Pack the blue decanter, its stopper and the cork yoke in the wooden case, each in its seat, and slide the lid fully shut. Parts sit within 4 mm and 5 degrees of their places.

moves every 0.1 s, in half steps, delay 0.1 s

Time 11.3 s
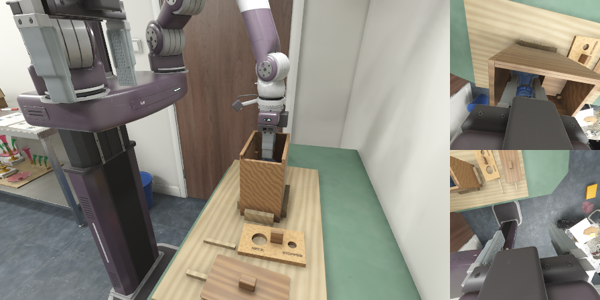C526 R461515324500600500468500405094e424418368 L531574393500600500469500405032e504457415

hold
L498496501
L498498501
hold
L498502501500500500511
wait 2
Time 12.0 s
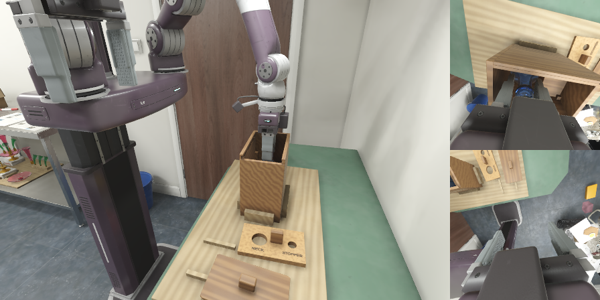C526 R461515324500600500468500405094e424418368 L531575393500600500469500405043e504457415

hold
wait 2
R509512505500500500460 L498476501
R523528510500500500460 L497452503
R540546514500498500460 L498426504
R552560517499498498476 L500410513
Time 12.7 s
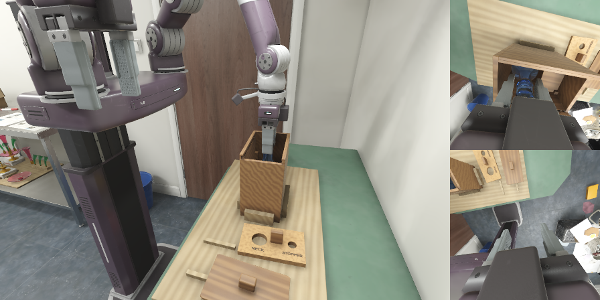C526 R465519325499600501468500405054e426418365 L531568393500600500469500405043e502454416

R559568519499498498500 L508426545
R563572521 L518448580
R567572523500498497500e583530459 L522464601
R566572521500496497500e585536465 L523474608
R563574521e583544472 L521478606
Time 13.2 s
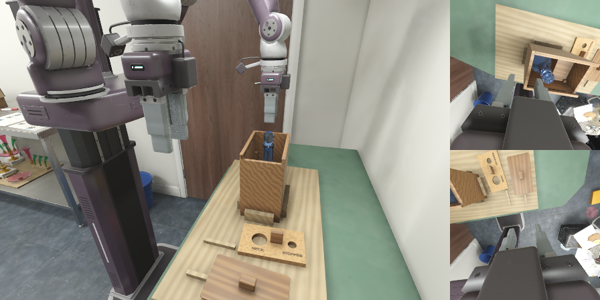C526 R482539330499600500470500405040e445424354 L535552410500600500469500405043e499440430

R563572521500498497500e579550480 L518480596
R563574521500498497500e580556484 L512482575
R562574519499496498500e579560490 L507488551
R563572518e575564494 L503494526
R563572518500498497500e570566498
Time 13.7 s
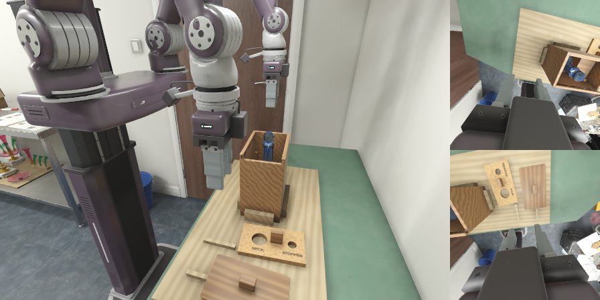C526 R499559336498600500472500404040e468438349 L539548430500600500469500405043e499435443

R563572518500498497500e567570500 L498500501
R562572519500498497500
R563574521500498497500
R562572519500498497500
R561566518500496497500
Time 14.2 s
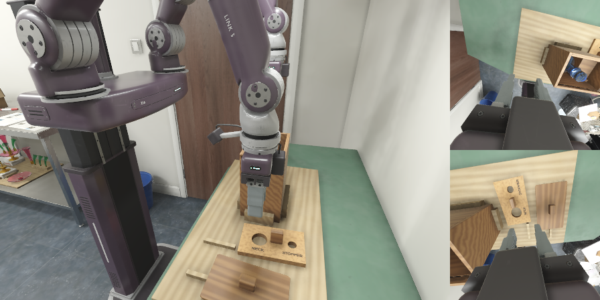C526 R516580341499600500474500404040e485458350 L539548430500600500469500405043e499435443

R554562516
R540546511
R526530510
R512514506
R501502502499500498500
